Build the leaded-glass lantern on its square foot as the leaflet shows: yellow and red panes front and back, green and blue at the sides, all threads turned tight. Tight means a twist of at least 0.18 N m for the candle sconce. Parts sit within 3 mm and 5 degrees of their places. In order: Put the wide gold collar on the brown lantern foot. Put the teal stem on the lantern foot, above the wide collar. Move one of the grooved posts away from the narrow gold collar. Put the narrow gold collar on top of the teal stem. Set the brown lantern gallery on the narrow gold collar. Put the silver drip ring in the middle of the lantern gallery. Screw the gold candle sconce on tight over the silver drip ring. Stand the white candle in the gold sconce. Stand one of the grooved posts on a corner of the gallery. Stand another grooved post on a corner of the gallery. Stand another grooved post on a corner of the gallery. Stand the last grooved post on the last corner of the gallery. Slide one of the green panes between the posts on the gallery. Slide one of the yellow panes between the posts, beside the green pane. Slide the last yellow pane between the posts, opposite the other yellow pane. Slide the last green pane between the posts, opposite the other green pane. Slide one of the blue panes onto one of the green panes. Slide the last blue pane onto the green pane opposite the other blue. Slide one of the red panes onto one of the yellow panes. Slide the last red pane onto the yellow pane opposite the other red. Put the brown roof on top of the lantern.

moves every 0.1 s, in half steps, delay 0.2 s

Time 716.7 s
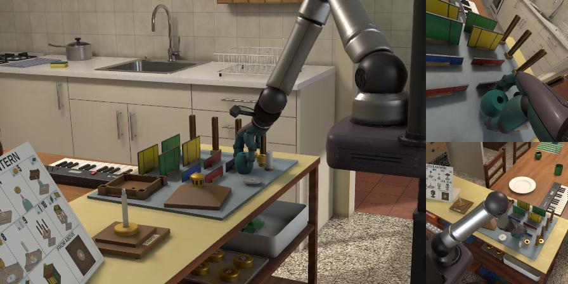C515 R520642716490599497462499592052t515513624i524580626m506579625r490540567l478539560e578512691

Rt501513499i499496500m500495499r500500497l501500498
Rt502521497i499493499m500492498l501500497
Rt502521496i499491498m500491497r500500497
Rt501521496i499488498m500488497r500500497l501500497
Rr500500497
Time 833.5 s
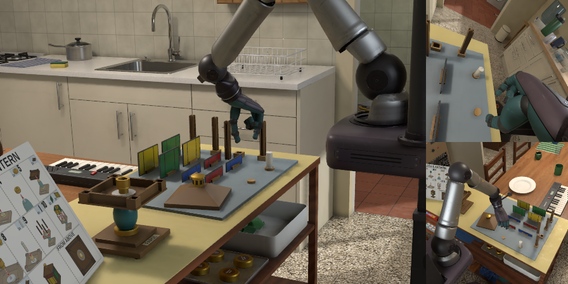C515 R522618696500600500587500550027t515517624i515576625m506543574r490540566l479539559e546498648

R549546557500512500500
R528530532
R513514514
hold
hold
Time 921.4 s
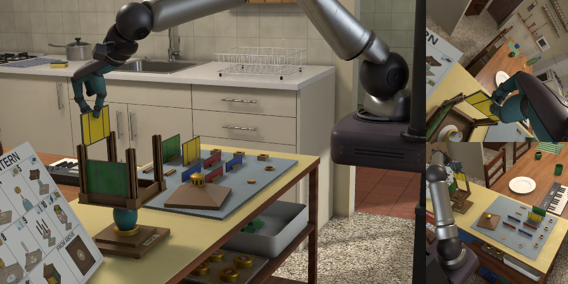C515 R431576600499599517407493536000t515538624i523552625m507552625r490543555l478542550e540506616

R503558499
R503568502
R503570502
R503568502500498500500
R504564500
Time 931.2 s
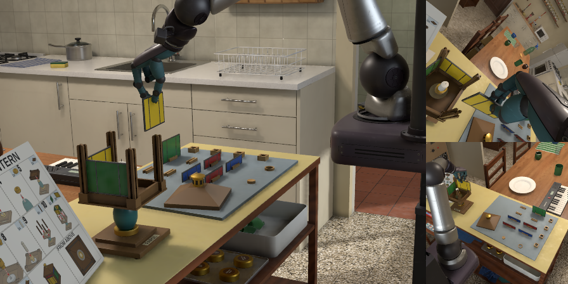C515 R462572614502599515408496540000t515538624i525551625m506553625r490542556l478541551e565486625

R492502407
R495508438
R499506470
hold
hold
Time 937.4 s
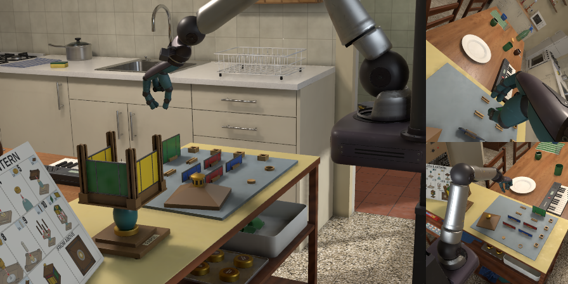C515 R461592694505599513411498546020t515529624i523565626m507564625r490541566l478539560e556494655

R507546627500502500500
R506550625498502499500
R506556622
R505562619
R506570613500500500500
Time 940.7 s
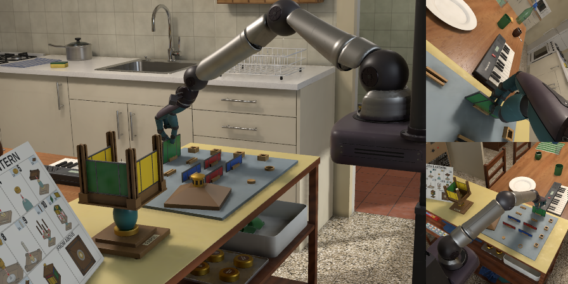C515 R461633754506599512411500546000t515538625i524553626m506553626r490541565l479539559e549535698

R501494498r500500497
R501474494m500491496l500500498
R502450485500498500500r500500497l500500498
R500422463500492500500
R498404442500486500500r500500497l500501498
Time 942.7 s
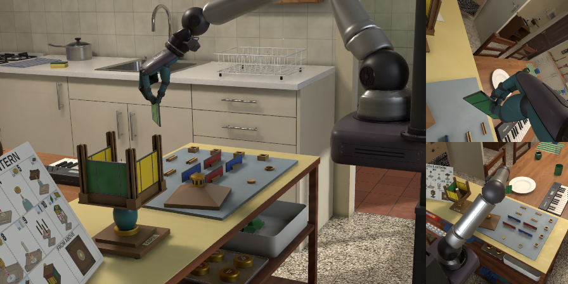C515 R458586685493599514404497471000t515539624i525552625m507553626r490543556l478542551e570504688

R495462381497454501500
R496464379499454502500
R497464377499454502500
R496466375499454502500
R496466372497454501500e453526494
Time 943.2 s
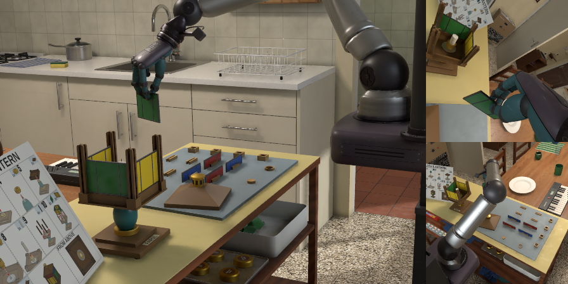C515 R456578658488599510420496440000t515539624i525552625m507553626r490543556l478542551e567506688

R495470369497456501500e445528488
R495474369497458501500e441526479
R496478367497462501500e437522470
R496482372499466502500
R497494391499474502500
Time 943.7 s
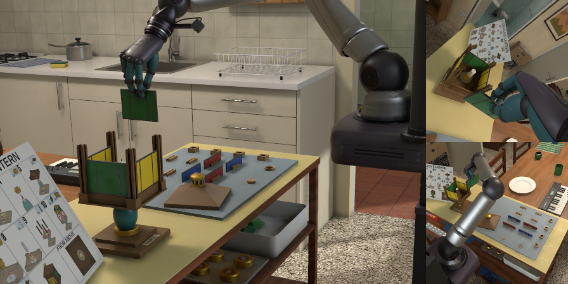C515 R455571629485599504445495416000t515539624i525552625m507553626r490543556l478542551e557510686

R498506417499480502500
R501508453
hold
hold
hold
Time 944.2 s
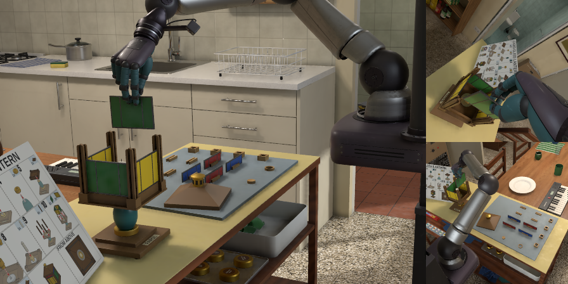C515 R453571609484599501460495408000t515539624i525553625m507553626r490543556l478542551e547513679

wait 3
R503498502
R504498505
hold
Rt503517494i497491497m499491495
hold
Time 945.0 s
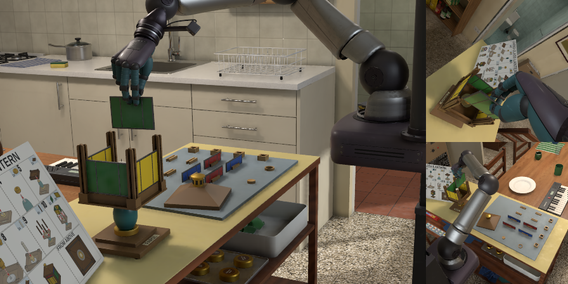C515 R454571609484599501460494409000t515539624i525552625m507553626r490543556l478542551e546513679

hold
R504504500503498502500
R503508502504498505500
R504508500
R502506501
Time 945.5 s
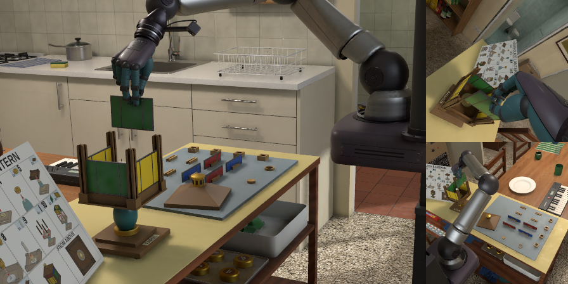C515 R454572609484599502461495408000t516539624i524553626m507553626r490543556l478542551e547513679

R503508502
R503512502
R503514502
R503514502
hold
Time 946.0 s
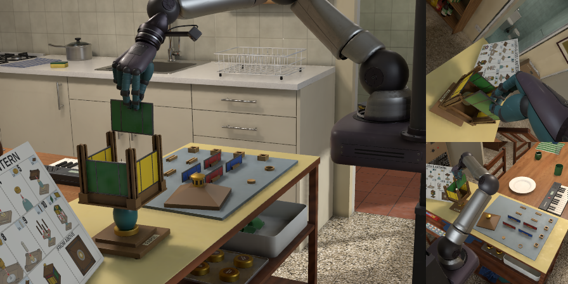C515 R454574609482598502461495408000t516539624i524553626m507553626r490543556l478542551e547513679

hold
hold
hold
R503512499
R503526499
R502546501501498498500
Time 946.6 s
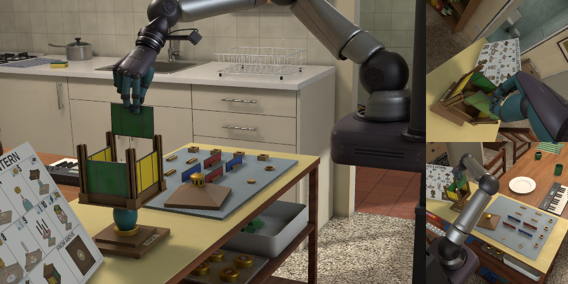C515 R454576609482598502461495408000t516539624i524553626m507553626r490543556l478542551e546514679

R502558501
R503570502499498497500
R503572502
R503570502499500497500
R503562499
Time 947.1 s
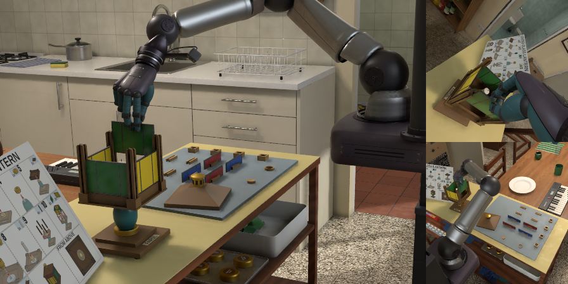C515 R454588609484599502462496408000t516539624i524553626m507553626r490543556l478542551e543518680

R503550499e483532506
R503536499498498499500e486528508
R503520502e492520507
R503508502500500500500e496508503
Re498502499
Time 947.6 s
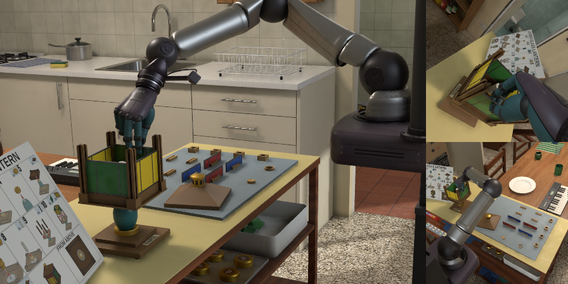C515 R453601609485599502462496408000t516539624i524553626m507553626r490543556l478542551e540525682

hold
hold
Rt501509497i498495498m499496498
R503498502t501500500i500500501m500499500
Rt500498500i500502500m500502500
R503494502t500496500i501506500m500504500
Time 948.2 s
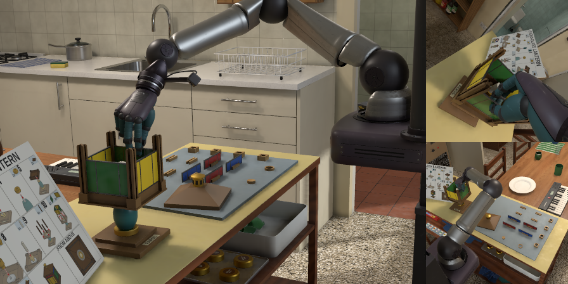C515 R454601609485599502462496408000t516538624i524553626m506553626r490543556l478542551e539525682

R503474504t500490499i500511499m500512499r500499502l500499501
R505450512500504500500t500490499i500512498r500497503l501497503
R513444542498514499500t500495500i500508499m500507500r500498506l500499504
R525454575499526497500i500502499r500499504l500499503
R530478599499536497500r500500503l501499506
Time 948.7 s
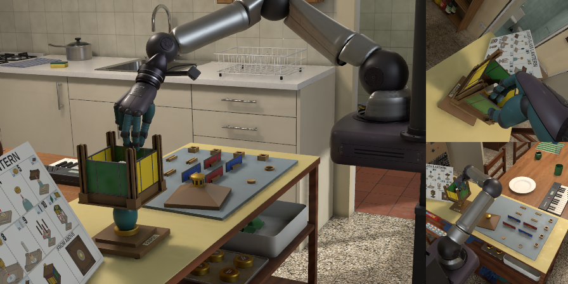C515 R454596610485599502461496408021t516528624i524564625m507564625r490541558l478540553e541523682

R531498602499542497500i500499500r500500502
R528514593497544496500t499501500r500500502
R526520590497544496500r500500502
R524522584497542496500r500500502
R525524583499542497500r500500502
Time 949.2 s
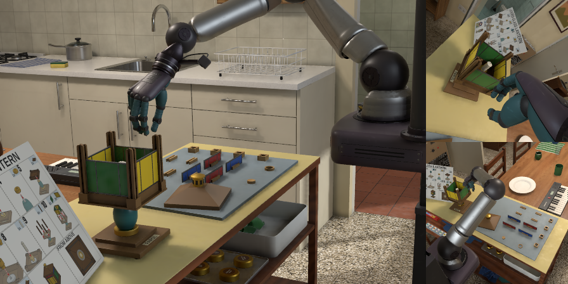C515 R459594631489599505436496423021t515529624i524564625m507565625r490540563l479539559e554513686

R524526580499542497500r500500502
R523528579499544497500
R522528576497544496500
R523528574497542496500
R523530574497542496500
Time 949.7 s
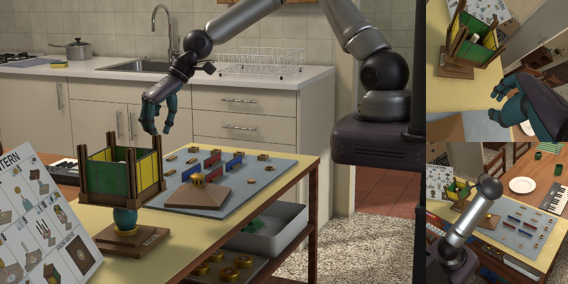C515 R464600649493600506414497448020t515529624i524564625m507565625r490540566l479539559e563505685

R523532574497542498500
R523534574498544499500
R522534576498544499500
R524536577498544499500
R523538579497542498500
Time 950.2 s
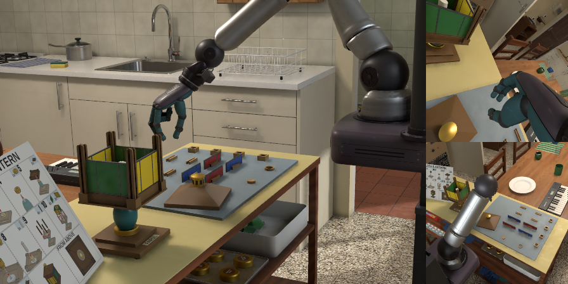C515 R469607666497600505402498480020t515529624i524564625m507565625r490540566l479539559e565500679

R524542580497542498500
R523546582498542499500
R526552585498544499500
R527558588498544499500
R528566593497542501500
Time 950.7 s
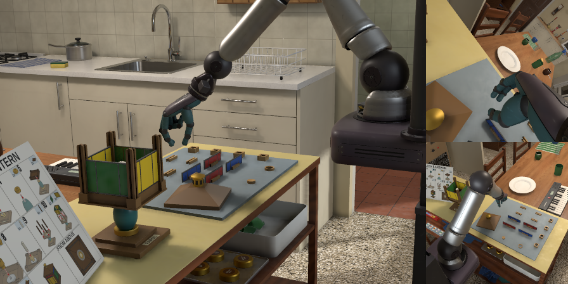C515 R473617684500600503401499513020t515529624i524564625m507565625r490540566l479539559e560499674

R528572593497538501500
R527582588497532501500
R523588574500526500500
R517582548500518500500
R510568524
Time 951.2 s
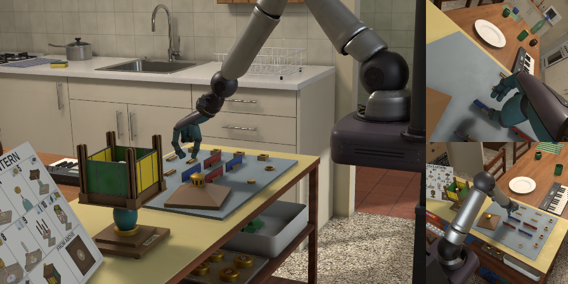C515 R479633703500600500409500541020t515529624i524564625m507565625r490540566l479539559e551506675

R504540505
R502518501
hold
hold
R503498499
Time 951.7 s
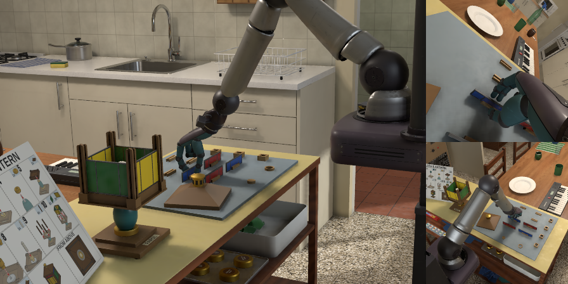C515 R480644708500600500411501546020t515529624i524564625m507565625r490540566l479539559e544515678

Rt500505500i500496500m500495500
hold
Rt500505500i500496500m500494500
Rt500505500i500496500m500494500
Rt500504500i500496500m500494500
Rt500505500i500495500m500494500
Rt500505500i500495500m500494500
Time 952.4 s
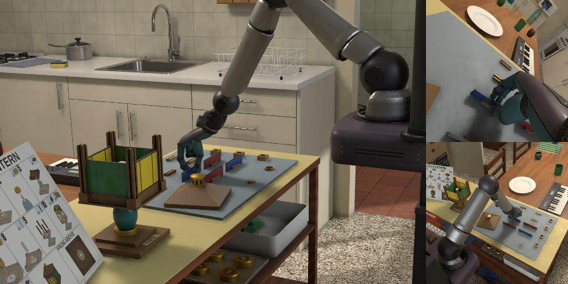C515 R480644708500600500411500546009t515535624i524559625m507558626r490540566l479539559e544515678

Rt500502500i500495500m500499499
Rt500502499m499497499
Rt501509497i499498499m499495497r500500499
Rt502516494i498495497m499491496r500500497l500500498
Rt502520493i498493497m499490495
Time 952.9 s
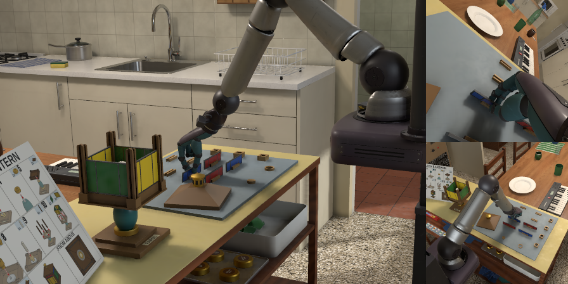C515 R480644708500600500411500546002t515538625i525554626m507554626r490540566l479539559e544515678

Rr500500497l501500497
Rt502518493i498492497r500500497l501501497
R503496499m499489495
R501476498r500500497l500500498
R500452496r500500497l500500498
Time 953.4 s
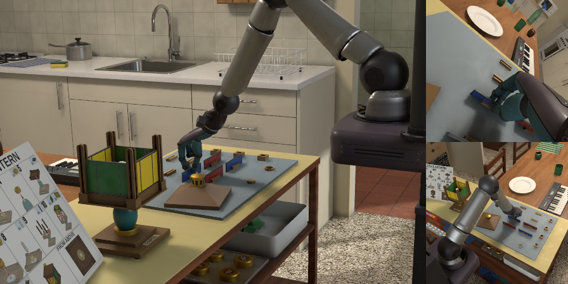C515 R480644708500600500411500546000t515540624i524554625m506554626r490540562l479539556e544515678

R497420485500496500500
R493398471500492500500r500501498l500501498
R488388455500488500500
R483388440500484500500
R479398427500478500500r499501499l500501499
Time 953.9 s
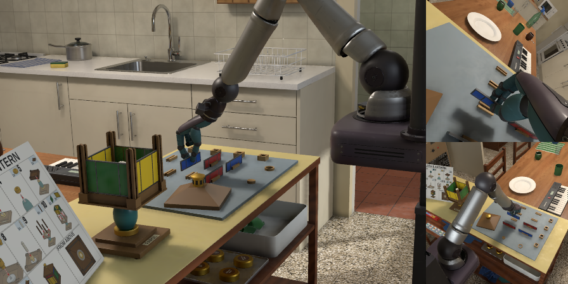C515 R479633706500600500410500545000t515540624i524554625m505553626r491540558l479540553e550507675

R475404417500474500500
R472414409500470500500
R471420404499466502500t501517494r500501499l500501499
R469428398499462502500
R469434396499460502500
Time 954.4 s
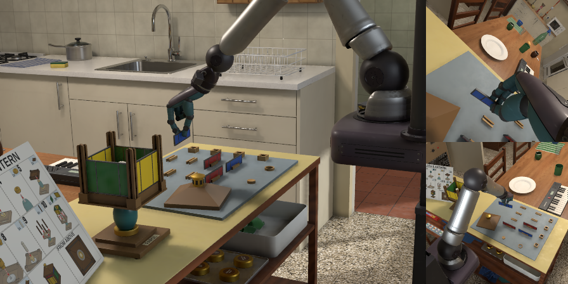C515 R474610690500600500404500529000t515540624i524554625m505553626r490542557l478541552e561495667

R469442396499458502500
R469448396499458502500
R471454399499456502500e502512526
R470458401499456502500e493516528
R474462403499456502500e486522529
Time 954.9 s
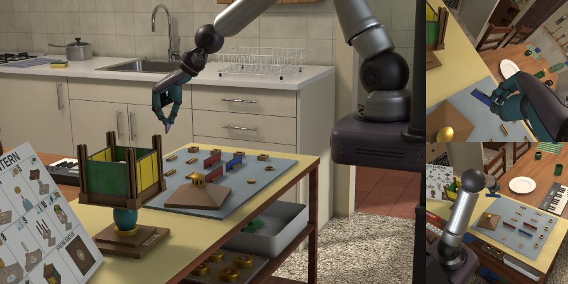C515 R467596667499600500400499499000t514540625i524554625m505553626r490542556l478542551e566492668

R471464404499456502500
R473468405499456502500
R471470404499456502500
R472474402499456502500
R472476402499456502500
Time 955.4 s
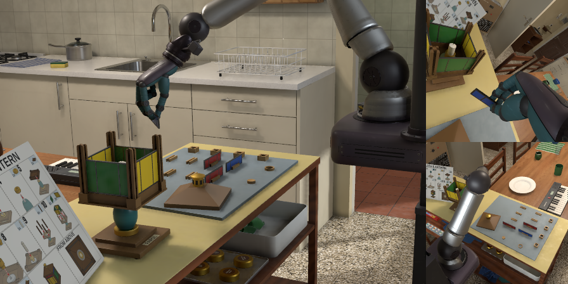C515 R460588645498600500406498465000t514540625i524554625m505553626r490542556l478542551e563497673

R472476402499458502500
R471478399499458502500
R471480395497456501500
R469482391497456501500
R466484388497458501500
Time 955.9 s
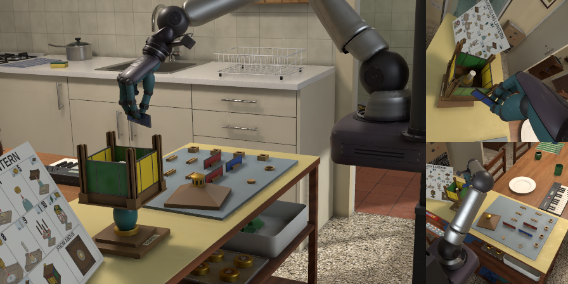C515 R453583622497600499423497436000t514540625i524554625m505553626r490542556l478542551e552504673

R465488385499458502500
R466492383499460502500
R467500386499464502500
R474510403499472502500
R481518428499480502500
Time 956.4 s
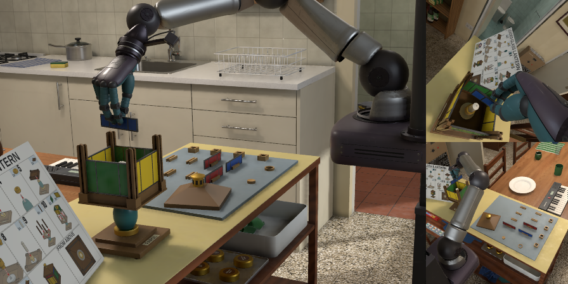C515 R445580597498600497448496414000t514540625i524554625m505553626r490542556l478542551e535516665

R490514460
hold
hold
hold
R503504502497494501500t500517493i498491496r500501500
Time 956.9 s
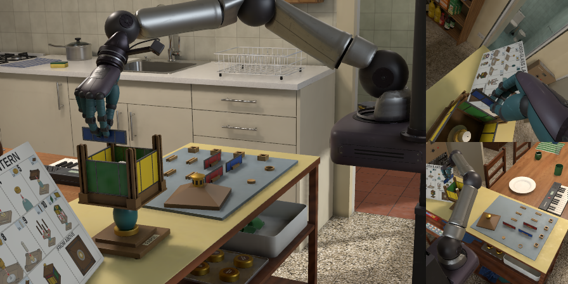C515 R440583582498600497461496408000t514540625i524554625m505553626r490542556l478542551e526524654

R505508503498490499500
R505508503
R503504502500496500500
R504508500
R504516500e493516505
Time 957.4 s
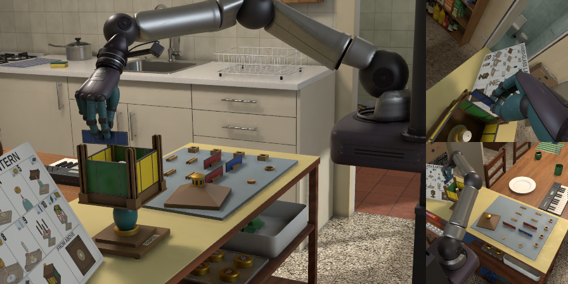C515 R441584582498600496465495406000t514540624i524553625m505553626r490543556l478542551e525526655

R503528502
R502536501
R502538501
R504534500
R504522500
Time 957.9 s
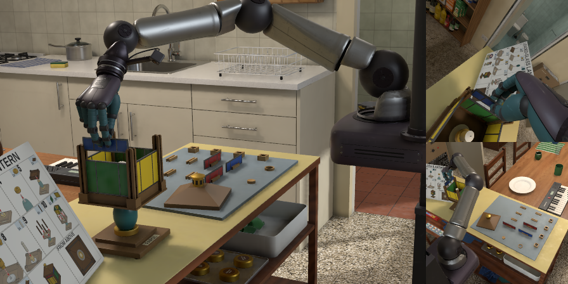C515 R441589582498600496465495406000t514540624i524553625m505553626r490543556l478542551e524529656

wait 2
Rt500513495i498494497m500493496
R503498502t500504499i499498499m500497499
Rt500499500i500501500m500501500
R503492504t500497500i501503500m500503500
R503472506t500495500i501505500m500505500
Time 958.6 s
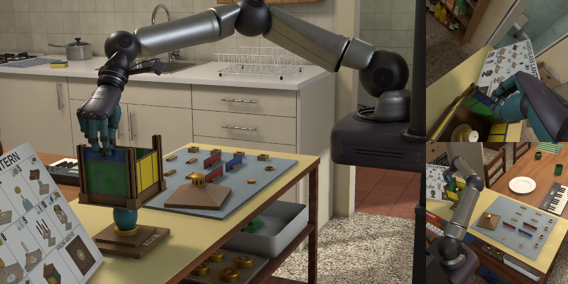C515 R441593582498600496465495406000t514539624i523554625m505553626r490543556l478542551e524531656

R508446514500502500500t501490499i500511500m500512499r500498503l500498504
R520430543500508500500t501492500i500508501m501509500r500497504l500499503
R534432574500516500500t501495500m501505499r500498507l501498506
R546452603500524500500l500500503
R552476616500530500500r500500504l500500503
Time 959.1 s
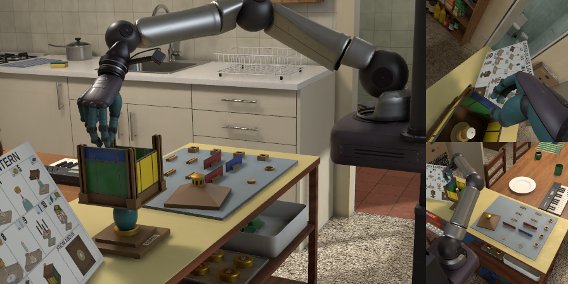C515 R442586585498600496464495407019t514530624i524564625m505564626r490541559l478541553e526526658

R554496621501534498500r500500502l500500502
R554508621501536498500t500501500r500500502
R555516620501538498500r500500502e585454556
R557522621501540498500l500500501e586458547
R558526619501542498500e584460538
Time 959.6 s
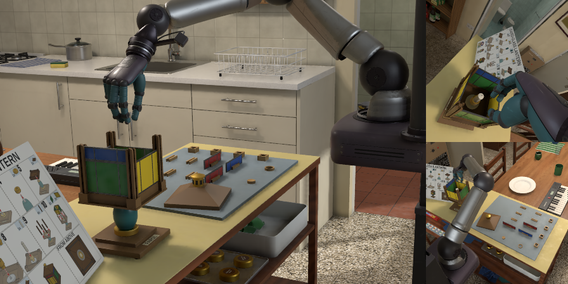C515 R452581610497600497444496417021t515529624i524565626m506564625r490540565l478540558e544512674

R558530619501542498500l501499501
R557534616501542498500
R557536616501544498500
R556538613501544498500
R558540614501544498500
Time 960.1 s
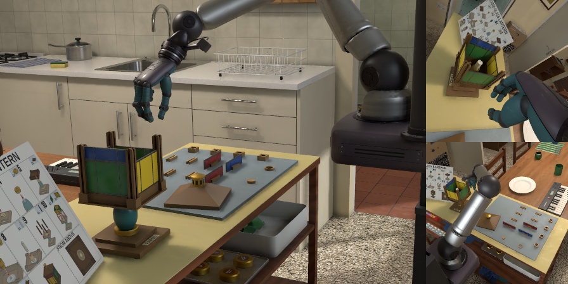C515 R464587636497600498421497439020t515530624i524565626m506564625r490540566l479539559e563503682

R559542613501544498500
R559544613501544498500
R557544612501544498500
R558546610501544498500
R559548608501544498500
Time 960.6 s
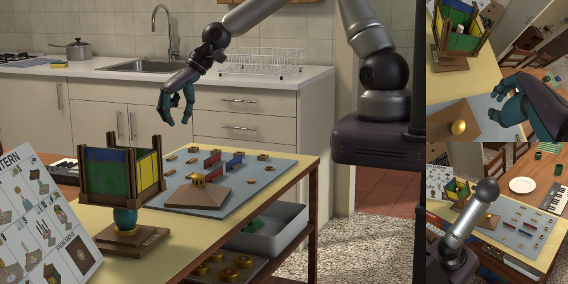C515 R476597662498600499405498470020t515530624i524565626m506564625r490540566l479539559e576497683

R559550608501542498500
R560552606501540498500
R558554605501538498500
R559558604501538498500
R559558604503536499500
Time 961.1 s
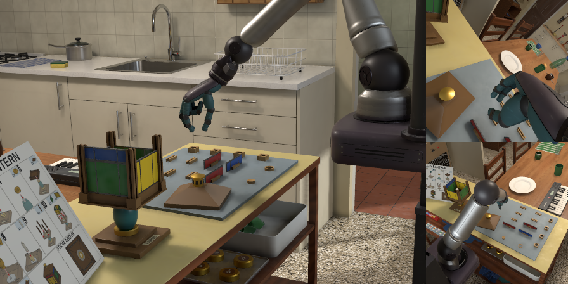C515 R488608686499600499400499503020t515530624i524565626m506564625r490540566l479539559e581496683

R560560602503534499500
R560562602501532498500
R558568598500528500500
R557572595500526500500
R555580587500522500500
